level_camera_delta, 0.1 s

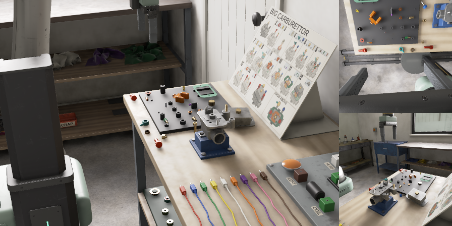R -82 515 1589, -1 100 0, 31 0 -95, 110. Camera 1649, -2 44 90, 100 3 0

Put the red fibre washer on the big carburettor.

R497541532501496500460
